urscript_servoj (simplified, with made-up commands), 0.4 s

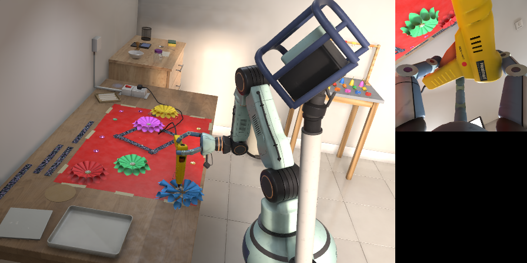R joints 65 31 133 -74 -91 -15, 355 -279 929, 98 18 -10, 0 49 87, 71, tips 0 -49 146, 60 34 147, -12 4 144. Torso joints 158. Base. Camera 218 1137 1722, 4 -89 -45, -99 -11 13
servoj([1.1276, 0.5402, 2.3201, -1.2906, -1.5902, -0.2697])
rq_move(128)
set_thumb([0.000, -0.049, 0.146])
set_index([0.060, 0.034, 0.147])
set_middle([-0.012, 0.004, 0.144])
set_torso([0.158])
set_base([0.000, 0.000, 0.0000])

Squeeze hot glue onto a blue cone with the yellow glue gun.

servoj([1.1642, 0.5484, 2.3106, -1.3260, -1.5994, -0.2637])
rq_move(150)
set_thumb([-0.001, -0.039, 0.145])
set_index([0.052, 0.027, 0.149])
set_middle([-0.006, 0.001, 0.141])
